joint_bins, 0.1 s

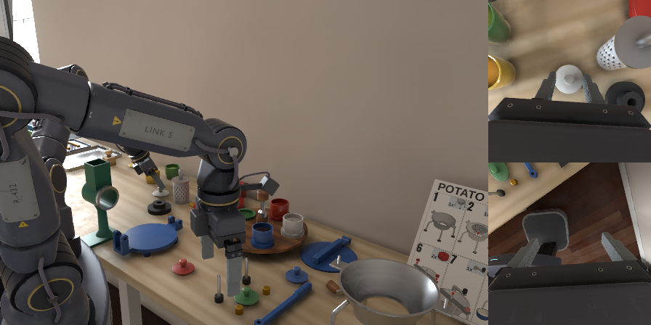R joints -13 -2 -15 114 -22 69 6, 339 -288 253, 0 0 -100, 0 -100 0, 110. L joints 59 39 6 78 16 32 -71, 450 618 47, 47 -1 -88, 0 -100 0, 46. Torso joints 542. Base. Camera 102 -919 687, 38 86 -34, 91 -40 1

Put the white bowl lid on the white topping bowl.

128 128 128 128 128 128 128 255 129 130 129 128 128 126 127 28 128 128 128 128
